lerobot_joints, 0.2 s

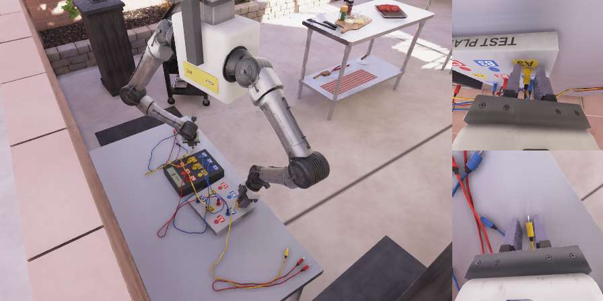R joints 30 31 -124 109 37 -80 60, 20 -202 37, -32 -34 -88, -73 68 0, 24. L joints 24 60 -116 113 -33 -50 101, 140 286 53, 41 -19 -89, 40 92 -1, 26. Torso joints 630. Base. Camera 768 846 1163, -50 -53 -68, -71 70 -2
{"right_j1.pos": 30.2, "right_j2.pos": 31.5, "right_j3.pos": -123.9, "right_j4.pos": 109.0, "right_j5.pos": 36.6, "right_j6.pos": -79.9, "right_j7.pos": 60.4, "right_grip.pos": 25, "left_j1.pos": 24.1, "left_j2.pos": 60.0, "left_j3.pos": -115.8, "left_j4.pos": 113.2, "left_j5.pos": -33.2, "left_j6.pos": -49.6, "left_j7.pos": 100.7, "left_grip.pos": 28, "t1.pos": 630.3, "forward.pos": 0.0, "left.pos": 0.0, "turn_left.pos": 0.0}

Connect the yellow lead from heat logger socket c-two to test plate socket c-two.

{"right_j1.pos": 29.7, "right_j2.pos": 31.1, "right_j3.pos": -123.9, "right_j4.pos": 107.4, "right_j5.pos": 35.5, "right_j6.pos": -78.8, "right_j7.pos": 60.1, "right_grip.pos": 25, "left_j1.pos": 24.0, "left_j2.pos": 60.0, "left_j3.pos": -115.8, "left_j4.pos": 113.1, "left_j5.pos": -33.3, "left_j6.pos": -49.6, "left_j7.pos": 100.7, "left_grip.pos": 28, "t1.pos": 630.3, "forward.pos": 0.0, "left.pos": -0.1, "turn_left.pos": 0.0}
